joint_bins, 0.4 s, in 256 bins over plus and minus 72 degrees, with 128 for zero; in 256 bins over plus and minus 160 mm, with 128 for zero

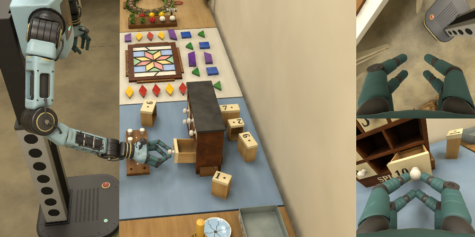R joints -17 39 -28 82 73 30 73, 445 -328 70, 96 1 -28, -6 -96 -26, 14, tips 19 -15 130, 19 15 131, -19 6 127, -19 -5 127. L joints 8 115 -96 131 -3 -12 135, 90 423 136, 7 -7 -99, -72 -70 0, 30, tips 19 23 131, 19 -23 131, -19 -23 131, -19 23 131. Torso joints 898. Base. Camera 345 -1480 1215, 10 76 -64, 99 -13 0

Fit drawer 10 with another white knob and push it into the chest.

132 128 125 124 125 129 133 0 128 128 128 129 127 128 128 127 128 128 129 128 128 128 128 128 128 128 128 70 128 128 128 128 128 128 128 128 128 128 128 128 128 128 128 128
